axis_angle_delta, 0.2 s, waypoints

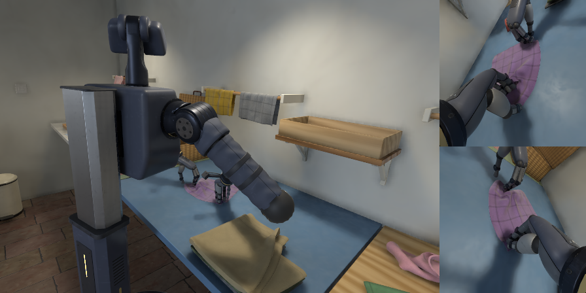R 374 -135 16, 3 3 -100, 70 72 4, 0, tips 13 41 126, 21 50 126, 3 53 127, -12 47 122, -28 49 110. L 410 77 34, 0 -2 -100, -46 89 -2, 38, tips 15 -20 124, 21 -74 125, 4 -73 125, -13 -72 122, -28 -74 109. Base. Camera -486 -649 556, 82 50 -27, 53 -84 5

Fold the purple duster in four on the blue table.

right position: -0.1 -0.1 -0.4; rotation: -0.95 -0.30 -0.06 0.5; thumb: 0.6 3.8 -1.9; index: -0.1 -1.9 -0.9; middle: 0.2 -1.3 -0.7; little: 0.0 0.0 0.0
left position: 0.3 0.2 0.2; rotation: 0.01 -0.05 1.00 9.5; gripper: 4.0; thumb: 0.0 0.1 0.0; index: 0.0 0.0 0.0; middle: 0.0 -0.2 0.0; ring: 0.0 -0.3 0.0; little: 0.1 -0.3 -0.1
base: 0.0 0.0 0.0
